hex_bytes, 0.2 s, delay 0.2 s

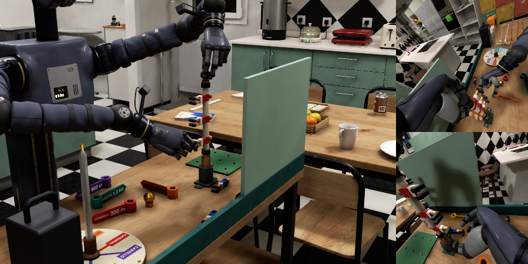R -34 450 1279, 45 62 65, 82 0 -57, 25, tips 15 19 124, 15 74 125, 6 44 74, -10 40 66, -21 39 60. L 24 248 1355, -14 99 -3, -20 0 98, 24, tips 15 -28 124, 24 -68 125, 6 -66 125, -10 -42 56, -22 -42 51. Base. Camera 600, 0 30 95, 100 0 0

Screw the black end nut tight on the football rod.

800800800800800800BD28008008008008008008008008008008008008008008007FB7FC80075A800CA9EA98007F27F980180C80080080D7FA800800800800800800800800800
